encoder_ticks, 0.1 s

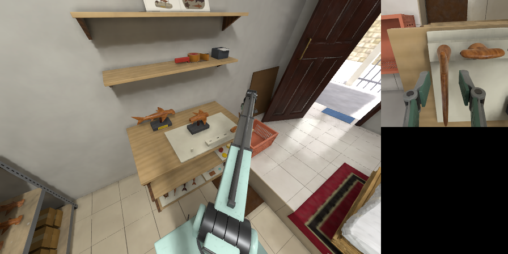R joints 53 92 226 226 0 -92 -53, 599 -725 173, 0 0 -100, 0 100 0, 44. Torso joints 680. Base. Camera 28 130 877, 65 -36 -67, -48 -88 0
2649,3094,226,226,2048,999,1447,44,680,0,0,2048

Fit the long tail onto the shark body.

2649,3088,225,225,2047,1007,1447,44,680,0,0,2048
